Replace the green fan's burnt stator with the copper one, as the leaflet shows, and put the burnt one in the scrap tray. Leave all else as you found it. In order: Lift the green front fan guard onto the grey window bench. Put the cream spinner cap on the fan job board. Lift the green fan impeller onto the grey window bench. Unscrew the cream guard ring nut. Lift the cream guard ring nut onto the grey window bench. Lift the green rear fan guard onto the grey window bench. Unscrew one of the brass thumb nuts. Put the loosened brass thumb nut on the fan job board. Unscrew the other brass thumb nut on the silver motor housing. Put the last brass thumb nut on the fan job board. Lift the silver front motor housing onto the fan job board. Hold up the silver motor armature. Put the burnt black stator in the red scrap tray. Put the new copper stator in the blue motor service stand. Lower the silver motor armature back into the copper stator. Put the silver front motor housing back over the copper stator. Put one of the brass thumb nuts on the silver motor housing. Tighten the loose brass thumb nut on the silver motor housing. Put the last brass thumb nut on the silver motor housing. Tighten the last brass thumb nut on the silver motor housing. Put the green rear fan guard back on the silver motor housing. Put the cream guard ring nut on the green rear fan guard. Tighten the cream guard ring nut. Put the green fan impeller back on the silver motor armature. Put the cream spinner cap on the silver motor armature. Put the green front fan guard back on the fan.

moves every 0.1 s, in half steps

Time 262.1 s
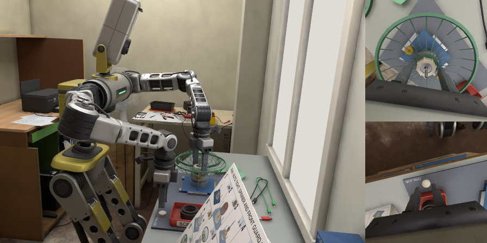C514 R489631490500600500511500599028e436552447 L521621548500600500542500409061e507545615

L500500500500516500500
L500500500500534500500
L500500500500568500500
L500500500500598500500
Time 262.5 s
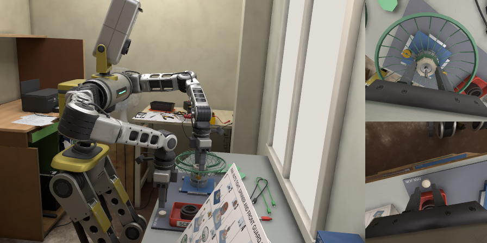C514 R489631490500600500511500599028e436552447 L521621548500600500515500401048e507545615

L500500500500612500500
L500500500500614500500
L500500500500614500500
L500500500500614500500
